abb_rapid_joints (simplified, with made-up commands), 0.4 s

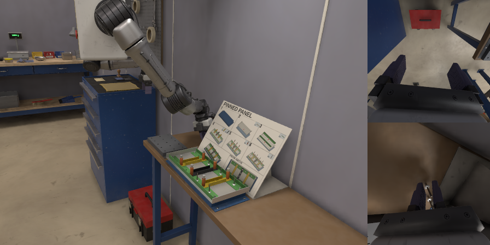R joints 36 5 -70 60 19 -78 17, 496 -41 46, 19 -23 -95, 62 -73 30, 18. L joints -27 45 7 126 43 -94 20, 265 411 210, 0 0 -100, 0 -100 0, 94. Torso joints 632. Base. Camera -41 -1246 625, 30 89 -35, 95 -31 3
T_ROB_R: MoveAbsJ [35.6,4.6,-70.2,59.6,19.3,-77.5,17.3], v10, fine, tool0;
T_ROB_R: g_MoveTo 17.7;
T_ROB_L: MoveAbsJ [-26.5,44.9,7.3,125.7,43.2,-94.4,19.9], v10, fine, tool0;
T_ROB_L: g_MoveTo 94.0;
Set_torso [632.3];
Set_base [0.0,0.0,0.0];

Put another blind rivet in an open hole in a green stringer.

T_ROB_R: g_MoveTo 0.0;
Set_base [0.0,-0.2,0.0];
